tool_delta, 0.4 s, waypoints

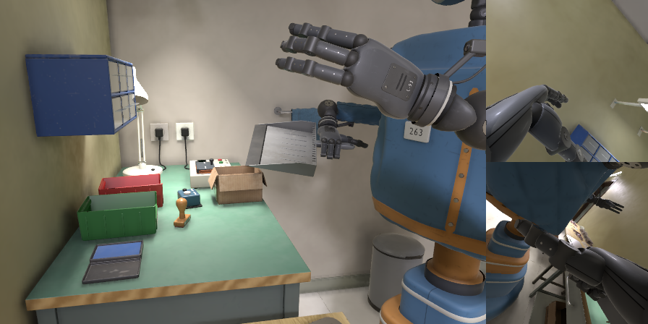R 293 271 1081, -8 98 -19, -12 -20 -97, 0, tips 122 29 45, 25 43 67, 6 40 64, -13 35 60. L 108 -31 494, -62 -11 78, 70 38 61, 96, tips 17 13 122, 29 -106 124, 6 -107 125, -18 -107 121. Camera 394, 0 23 97, 100 0 0

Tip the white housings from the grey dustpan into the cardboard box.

R517451496507497504500t500500500i501502499m500502496r500502494 L500500500500500500500
